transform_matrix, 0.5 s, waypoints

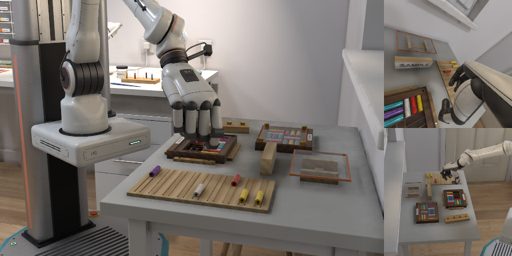R 650 -68 54, -1 2 -100, 96 -28 -1, 27, tips 23 33 155, 23 99 156, 9 62 105, -14 57 94, -30 55 84. Base. Camera 1339 -787 377, -68 68 -27, 71 71 1
matrix: 0.282 0.959 -0.007 0.650 0.959 -0.282 0.020 -0.068 0.017 -0.012 -1.000 0.054; gripper: 0.027; thumb: 0.023 0.033 0.155; index: 0.023 0.099 0.156; middle: 0.009 0.062 0.105; ring: -0.014 0.057 0.094; little: -0.030 0.055 0.084
base: 0.000 0.000 0.000

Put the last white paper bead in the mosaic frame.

matrix: 0.780 0.626 0.000 0.744 0.626 -0.780 0.004 -0.164 0.003 -0.003 -1.000 0.044; thumb: 0.023 0.034 0.155; index: 0.023 0.099 0.157; ring: -0.014 0.057 0.093
